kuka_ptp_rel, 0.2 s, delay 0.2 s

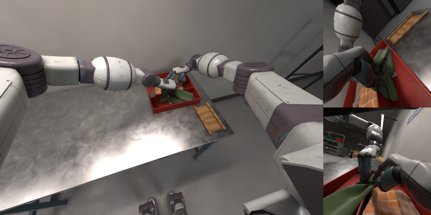R joints 86 35 -93 40 161 -92 -96, 740 -240 86, -35 53 -77, 5 83 55, 0, tips 22 53 151, 33 68 154, 5 68 154. L joints 105 15 -117 87 95 -13 -26, 689 -211 65, 23 -17 -96, 0 99 -17, 7, tips 21 -38 153, 23 -78 155, 9 -54 93. Torso joints 512. Base. Head -14 54. Camera 164 -18 673, 56 -14 -81, -25 -97 0

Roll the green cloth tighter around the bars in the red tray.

R: PTP_REL {A1 0.15, A2 0.19, A3 0.02, A4 0.36, A5 -0.01, A6 0.14, A7 0.09}
L: PTP_REL {A1 1.05, A2 0.54, A3 -0.34, A4 1.30, A5 -3.56, A6 -0.31, A7 5.68}
L: GRIP(15.1)
